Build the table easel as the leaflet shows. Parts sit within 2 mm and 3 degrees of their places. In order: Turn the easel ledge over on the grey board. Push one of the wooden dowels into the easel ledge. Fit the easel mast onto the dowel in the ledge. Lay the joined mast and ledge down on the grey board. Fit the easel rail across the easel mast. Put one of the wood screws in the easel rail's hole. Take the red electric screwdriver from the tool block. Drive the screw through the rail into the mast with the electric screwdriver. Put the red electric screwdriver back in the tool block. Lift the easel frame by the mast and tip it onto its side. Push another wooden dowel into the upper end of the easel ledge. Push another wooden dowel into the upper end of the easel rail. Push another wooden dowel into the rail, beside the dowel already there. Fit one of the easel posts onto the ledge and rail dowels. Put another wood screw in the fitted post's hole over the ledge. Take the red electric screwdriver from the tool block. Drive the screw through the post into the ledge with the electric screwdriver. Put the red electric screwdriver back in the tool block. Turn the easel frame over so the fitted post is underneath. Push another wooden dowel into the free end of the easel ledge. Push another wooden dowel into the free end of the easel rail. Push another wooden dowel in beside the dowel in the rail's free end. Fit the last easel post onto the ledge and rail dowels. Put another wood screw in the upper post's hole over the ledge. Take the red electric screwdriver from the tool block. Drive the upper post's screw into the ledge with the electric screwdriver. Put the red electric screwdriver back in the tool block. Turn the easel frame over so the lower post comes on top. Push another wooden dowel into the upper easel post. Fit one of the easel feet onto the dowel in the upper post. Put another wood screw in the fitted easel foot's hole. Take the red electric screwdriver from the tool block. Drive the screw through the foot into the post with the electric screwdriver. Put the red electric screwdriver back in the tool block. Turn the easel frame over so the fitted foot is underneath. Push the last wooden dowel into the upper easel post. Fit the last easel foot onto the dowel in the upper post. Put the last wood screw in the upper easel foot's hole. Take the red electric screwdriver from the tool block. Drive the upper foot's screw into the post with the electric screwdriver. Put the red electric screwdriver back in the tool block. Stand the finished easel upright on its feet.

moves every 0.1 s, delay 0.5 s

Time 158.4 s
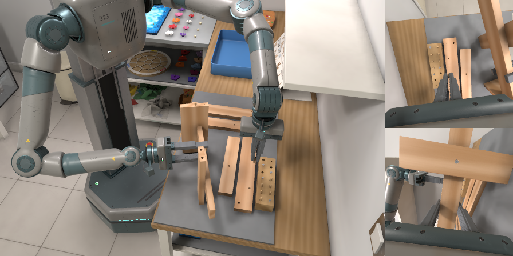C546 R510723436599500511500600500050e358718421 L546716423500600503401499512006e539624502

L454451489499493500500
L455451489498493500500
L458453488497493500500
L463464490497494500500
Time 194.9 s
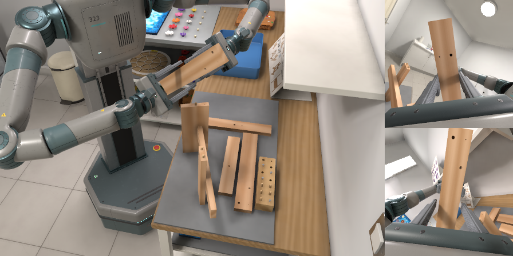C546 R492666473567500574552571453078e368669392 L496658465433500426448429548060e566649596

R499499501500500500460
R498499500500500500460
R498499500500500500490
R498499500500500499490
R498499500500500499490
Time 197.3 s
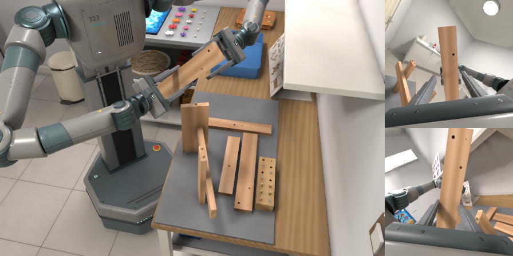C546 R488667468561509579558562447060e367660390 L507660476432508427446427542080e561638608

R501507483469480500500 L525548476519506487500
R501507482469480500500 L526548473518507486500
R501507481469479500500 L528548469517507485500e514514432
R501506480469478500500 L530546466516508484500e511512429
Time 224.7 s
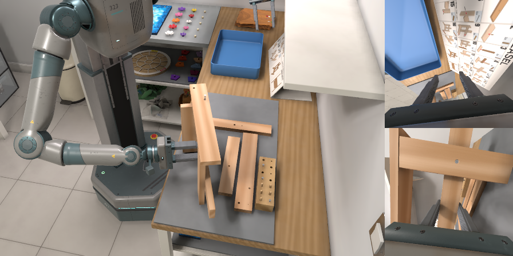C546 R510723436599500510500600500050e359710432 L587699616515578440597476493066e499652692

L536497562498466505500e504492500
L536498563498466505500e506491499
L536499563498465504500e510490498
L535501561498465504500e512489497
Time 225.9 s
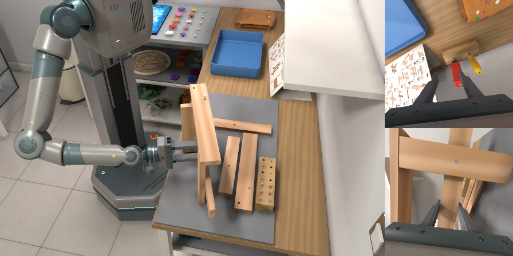C546 R510723436599500510500600500050e359710433 L623701677552582478540500592066e504645691

hold
L499499500
hold
hold
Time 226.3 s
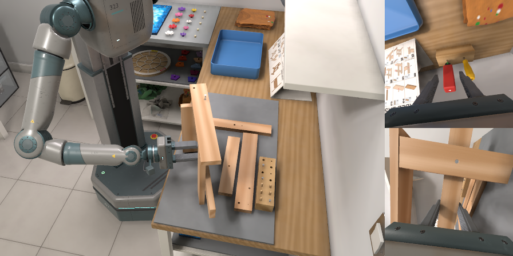C546 R510723436599500510500600500050e359710433 L627705679554582482531500595066e506645691

hold
hold
hold
L498498499
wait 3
L507508496
L515519492501500501500
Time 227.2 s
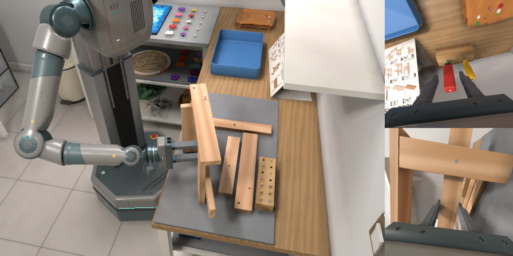C546 R510723436599500510500600500050e359710433 L628705679554582482531500595066e506645691

L524533489
L527541488e536505481
L526542490
L524537492
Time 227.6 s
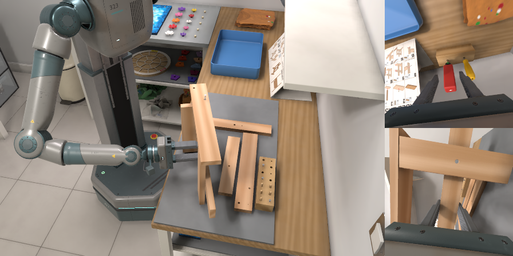C546 R510723436599500510500600500050e359710433 L628705679554582482531500595066e507645690

L518529494
L513521496
L507512498
hold
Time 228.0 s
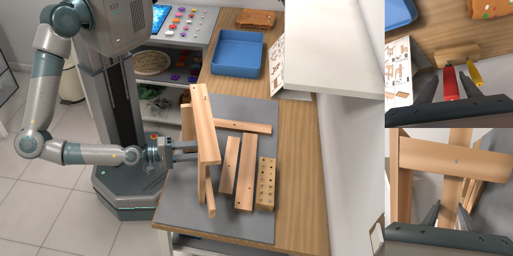C546 R510723436599500510500600500050e359710433 L637719675553583483531500595066e518646685

L500500500
hold
hold
L498498500500500500460
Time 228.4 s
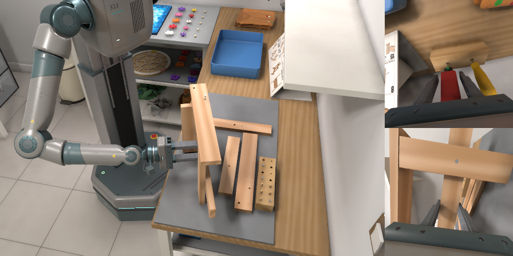C546 R510723436599500510500600500050e359710433 L643728673553583483531500595066e526646679

L498498500500500500460
L498498500500500500460
L498498500500500500490
L498496500500500500490
L498481500500500500490
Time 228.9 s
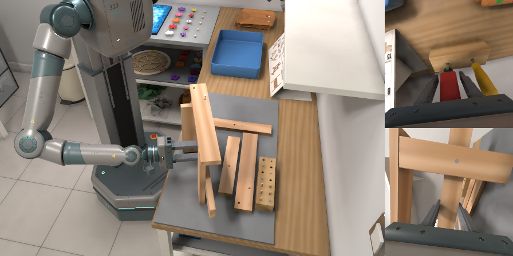C546 R510723436599500510500600500050e359710433 L643728673553583483531500595051e527646679

L499463500
L499444500
L497436499500501500500
L490447494499508500500
L481464488497515500500e489505507
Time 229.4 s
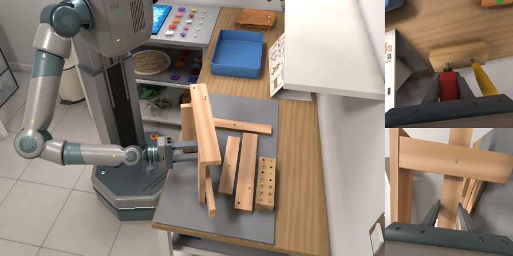C546 R510723436599500510500600500050e359710433 L643727673553583483531500595042e526645679

L469478481496521501500e484510509
L461483476495523501500e479511511
L454483470495523501500e478511512
L449482466495523501500
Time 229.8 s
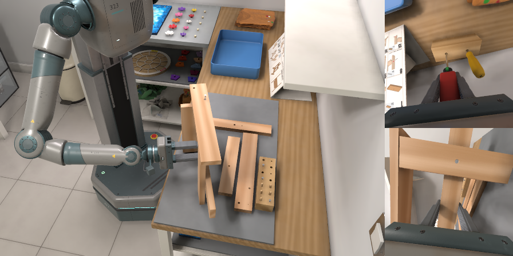C546 R510723436599500510500600500050e359710433 L643708673552583482533500594042e523642682

L446481462495524501500
L444481459495524501500e477508510
L443481456495524501500e477508509
L444480454494523500500e481510507
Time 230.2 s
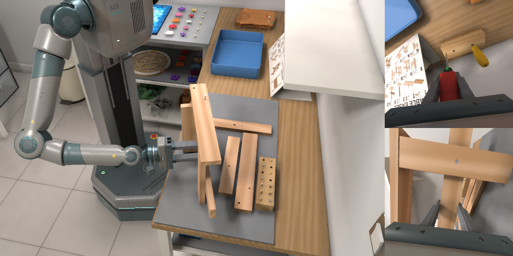C546 R510723436599500510500600500050e359710432 L631702665545583466556504583042e516646686

L445480452495523500500e483507506
L446480451495523500500e488506504
L447480449495523500500e491504503
L449480449495522500500e495505501
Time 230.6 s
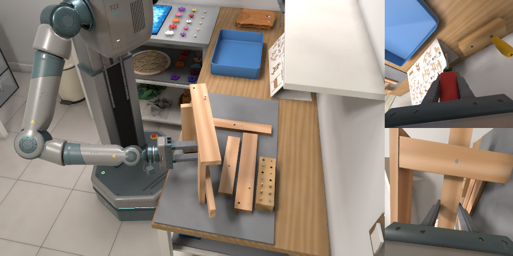C546 R510723436599500510500600500050e359710432 L613696652533581451576508564042e506649690

L451479447495522500500e499503500
L452479446495521500500e502502499
L454479445495521499500e507501497
L456479444496521499500e511500496
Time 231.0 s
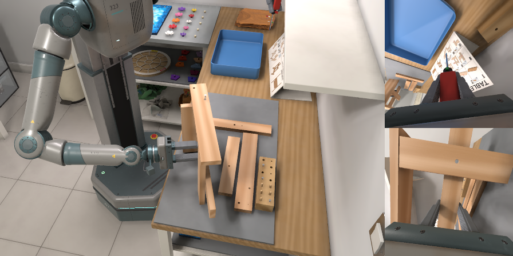C546 R510723436599500510500600500050e359710433 L595690635518578440590511542042e501651692

L458478443496520499500e518498493
L459478442496520499500e520496493
L461478441496519499500e526493490
L462479440496519498500e529492488
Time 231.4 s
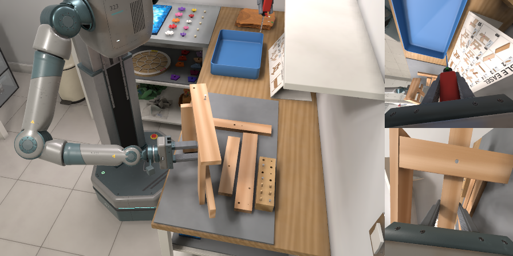C546 R510723436599500510500600500050e359710433 L580684617503575434598511517042e500652692

L464479440496518498500e534488485
L466479440496518498500e538486482
L467479439497517498500e543484477
L468479439497517498500
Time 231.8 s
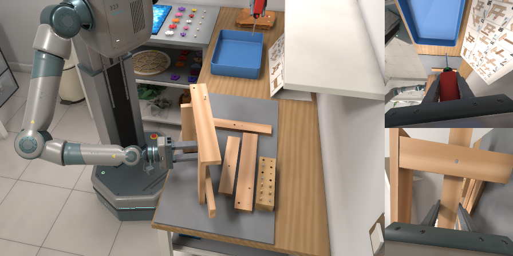C546 R510723436599500510500600500050e359710433 L566677597489572432599509494042e507651690

L470479438497516498500
L471480439497516498500
L471480438498516498500
L472480438498515497500
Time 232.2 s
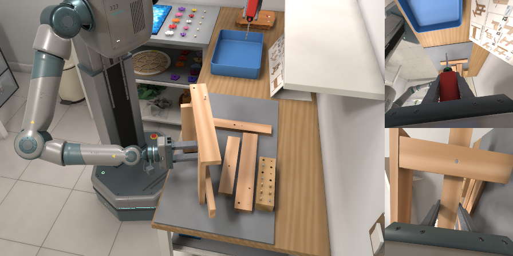C546 R510723436599500510500600500050e359710432 L555670577476570433596506472042e519646684

L473481437498514497500
L473481437498514497500
L474482437498513497500e543466438
L474482437499513497500e540465434
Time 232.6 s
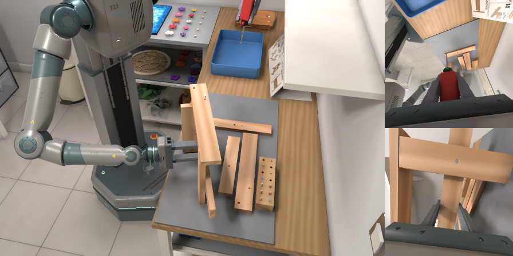C546 R510723436599500510500600500050e359710433 L546664556465570437589503454042e535637673

L474483438499512497500e535466430
L474483438500512497500e531468428
L474484438500511496500e525468425
L474484438500511496500e520469423
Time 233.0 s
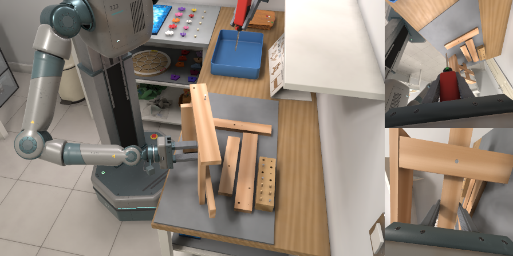C546 R510723436599500510500600500050e359710433 L538658534458570443579499439042e552626655

L473485439501510496500e515472422
L472486439501510497500e510474422
L470487440502509497500
L469488441502509496500
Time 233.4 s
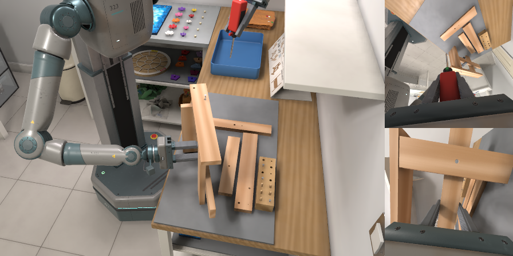C546 R510723436599500510500600500050e359710433 L530653513452572450569496428042e563615631

L468489442503509496500
L467491443503508496500
L466494446505508496500
L466498451505507496500
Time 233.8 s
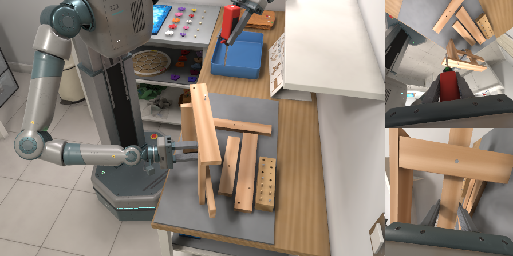C546 R510723436599500510500600500050e359710433 L521649491449575458560495420042e568605604

L473506465505506497500
L482512479504504498500
L492511492
hold
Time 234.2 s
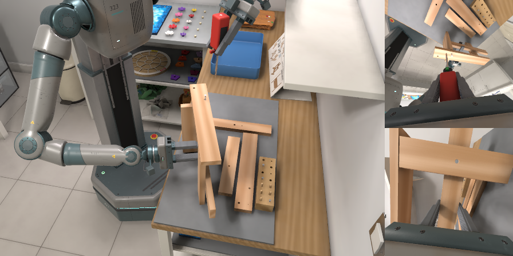C546 R510723436599500510500600500050e359710433 L511646471449579467551497414042e565598576

hold
L500498502500500499500
hold
hold
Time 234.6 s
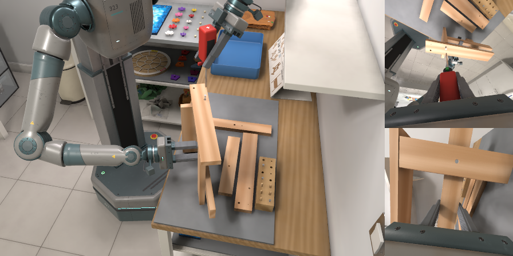C546 R510723436599500510500600500050e359710433 L503649461449583475545501411042e560596560

hold
hold
hold
L500499502
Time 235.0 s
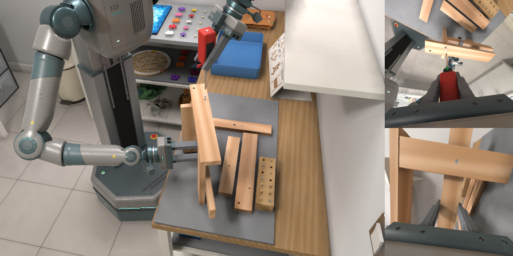C546 R510723436599500510500600500050e359710433 L503650461450583475545500411042e560596559

L500499503
hold
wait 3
L499506501
L498512501
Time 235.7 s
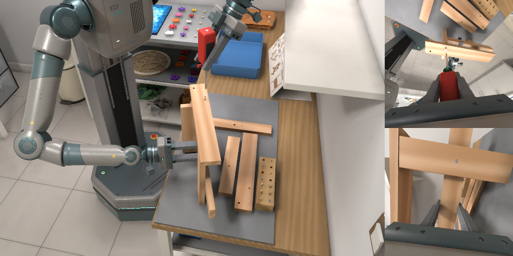C546 R510723436599500510500600500050e359710433 L503650461450583475545500411042e560596560

L498516501500500501500
L499513501
L500508501
L500503502499500500500
hold
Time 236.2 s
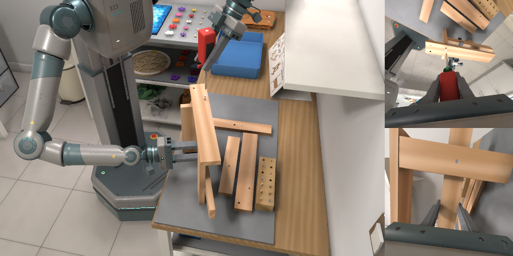C546 R510723436599500510500600500050e359710433 L503652461450583475545500411042e561597560

L499498502
hold
hold
hold
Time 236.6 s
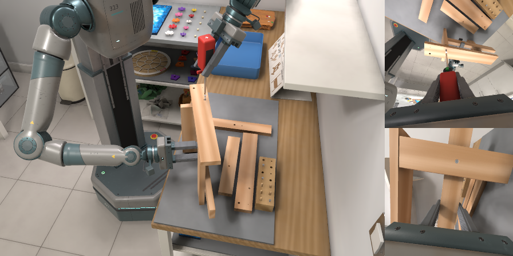C546 R510723436599500510500600500050e359710433 L503656461449583475545501411042e561599559

L500500502
L500503502
L500505502
L500507502
L500509502
L500512501
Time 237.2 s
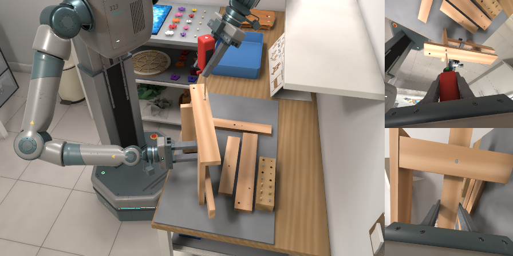C546 R510723436599500510500600500050e359710433 L503656461449582475545500411042e561599560

L500513501
L500515501
L499516502
hold
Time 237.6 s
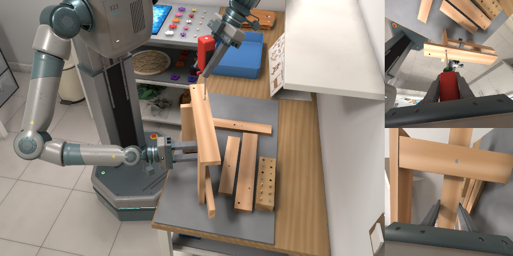C546 R510723436599500510500600500050e359710433 L503657461450582474545500411042e562600560

L499517502
hold
hold
hold
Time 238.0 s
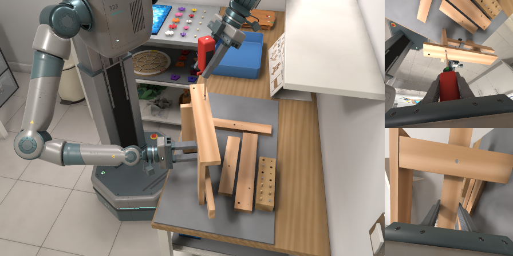C546 R510723436599500510500600500050e359710433 L503657461449582473546499411042e562601560

hold
hold
hold
hold
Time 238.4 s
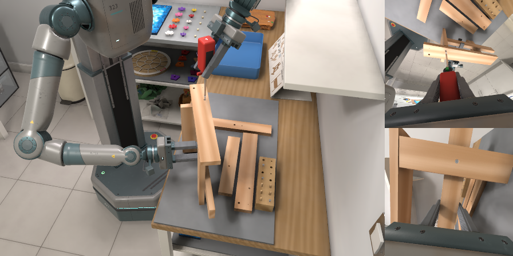C546 R510723436599500510500600500050e359710432 L503657461450582473546499411042e562601560

hold
L499515502
L499516502
L499516502
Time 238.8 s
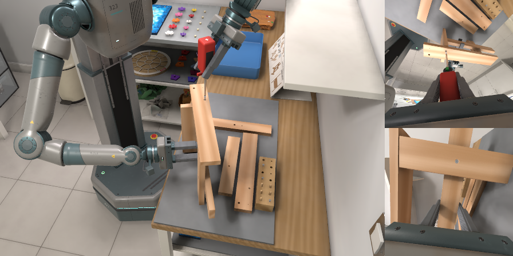C546 R510723436599500510500600500050e359710432 L503658461449582473546499411042e562601560

L499517502
hold
hold
L499517501
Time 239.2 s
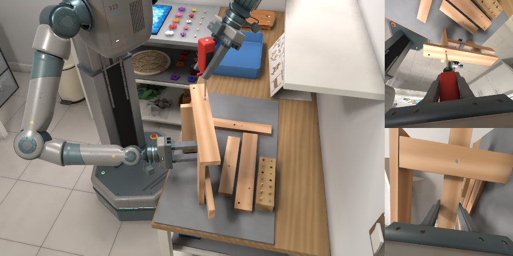C546 R510723436599500510500600500050e359710433 L503658461450582473546499411042e562601560

hold
L499517502
hold
L499517502
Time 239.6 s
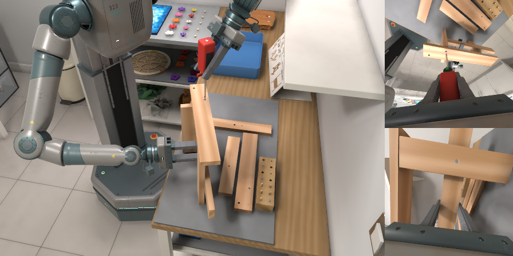C546 R510723436600500510500600500050e359710433 L503659461450582473546499411042e562601560

hold
hold
L499517502
hold
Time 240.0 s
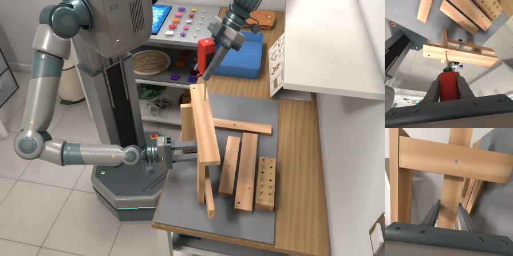C546 R510723436600500510500600500050e359710433 L503659461450582473546500411042e562601560

L499517502
hold
L499517502
hold
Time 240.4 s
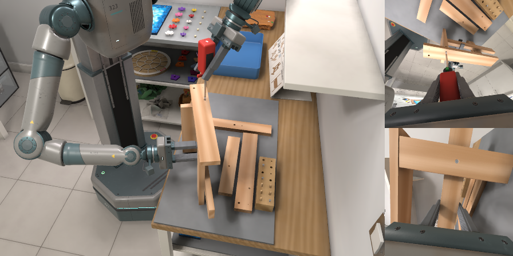C546 R510723436600500510500600500050e359710433 L503659461449582473546500411042e562602560

L499517502
hold
hold
L499517502
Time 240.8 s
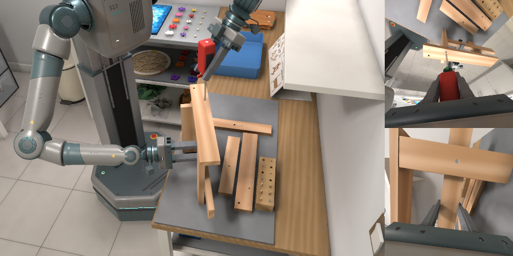C546 R510723436600500510500600500050e359710433 L503660461450582473546499411042e562602560

hold
hold
L499517502
hold
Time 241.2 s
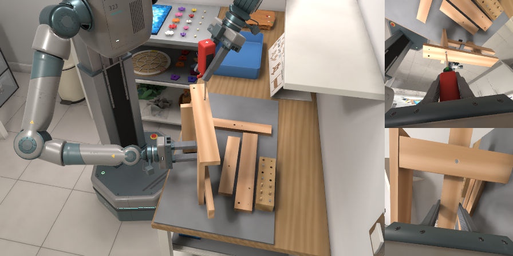C546 R510723436600500510500600500050e359710433 L503660461450582473546499411042e562602560

hold
L499517502
hold
hold
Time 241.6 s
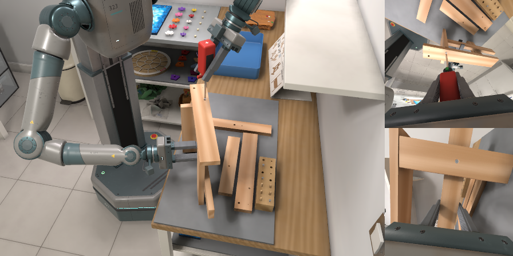C546 R510723436600500510500600500050e359710433 L503660461450582473547499411042e563602560

L498517502
hold
hold
L499517502
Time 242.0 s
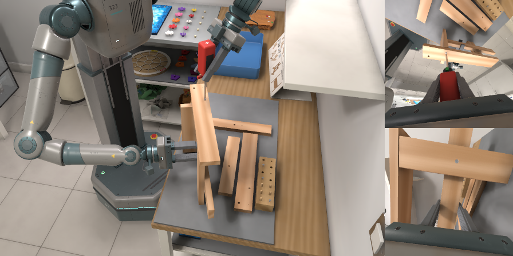C546 R510723436600500510500600500050e359710433 L503661461450582473547499412042e563602560

hold
hold
L499517502
hold
